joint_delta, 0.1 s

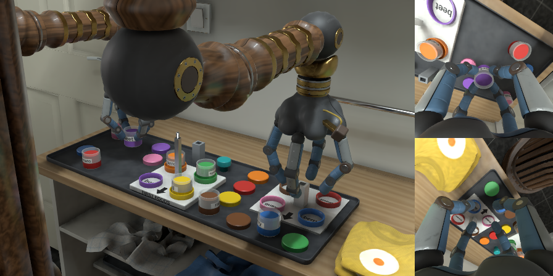R joints 15 -7 -8 99 -1 -92 -97, 480 -281 122, 0 0 -100, 0 100 0, 62, tips 0 -41 179, 41 0 179, 0 41 179, -41 0 179. L joints 4 5 -8 82 0 -86 -21, 571 216 87, 1 0 -100, -91 42 0, 40, tips 0 30 178, 30 0 178, 0 -30 178, -30 0 178. Torso joints 763. Base. Camera -342 -539 571, 80 46 -39, 50 -86 1

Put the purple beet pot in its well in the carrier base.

R500501500499500500500500i500500500m500500500r500500500 L476454486566498477598485t500487494i481500491m500520490r520500490 B500500500
